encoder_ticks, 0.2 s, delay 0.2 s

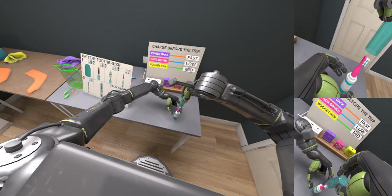R joints 70 32 -67 125 43 -104 76, 443 -82 224, 1 1 -100, 100 0 1, 17, tips 14 30 124, 23 60 125, 5 62 125, -10 43 56, -22 42 51. L joints 56 8 -68 43 123 -70 -28, 458 -73 61, -73 -43 -53, -51 86 0, 43, tips 15 -18 124, 24 -76 125, 6 -76 125, -10 -40 66, -22 -39 59. Torso joints 455. Base. Camera 97 19 617, 59 17 -79, 27 -96 0
2839,2418,1290,3472,2541,869,2915,17,14,30,124,23,60,125,5,62,125,-10,43,56,-22,42,51,2680,2136,1272,2533,3449,1250,1726,43,15,-18,124,24,-76,125,6,-76,125,-10,-40,66,-22,-39,59,455,0,0,2048

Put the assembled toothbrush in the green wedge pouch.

2838,2418,1290,3472,2540,870,2915,2,16,50,117,22,51,121,5,51,120,-10,43,56,-21,41,52,2664,2142,1270,2560,3441,1269,1734,31,15,-24,124,24,-67,125,6,-70,125,-10,-40,66,-21,-39,59,455,0,0,2048
